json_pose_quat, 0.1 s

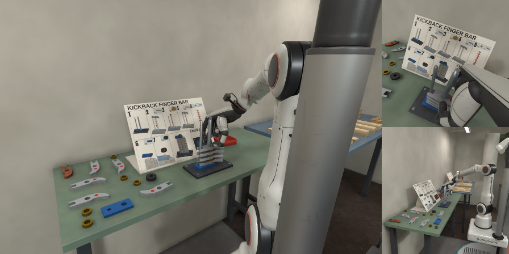R 496 -151 106, -4 32 -95, 100 0 -4, 23, tips 24 35 155, 24 96 156, 9 64 90, -14 61 80, -31 59 73. Base. Camera -156 380 451, 79 -53 -30, -55 -84 2
{"arm": {"position": [0.496, -0.151, 0.106], "rotation": [0.128, -0.700, -0.695, -0.100], "gripper": 0.023, "thumb": [0.024, 0.035, 0.155], "index": [0.024, 0.096, 0.156], "middle": [0.009, 0.064, 0.090], "ring": [-0.014, 0.061, 0.080], "little": [-0.031, 0.059, 0.073]}, "base": [0.000, 0.000, 0.000]}

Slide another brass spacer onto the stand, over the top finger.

{"arm": {"position": [0.496, -0.152, 0.157], "rotation": [0.129, -0.700, -0.695, -0.100], "thumb": [0.024, 0.036, 0.154], "index": [0.024, 0.097, 0.156], "middle": [0.009, 0.063, 0.098], "ring": [-0.014, 0.058, 0.088], "little": [-0.030, 0.057, 0.080]}}
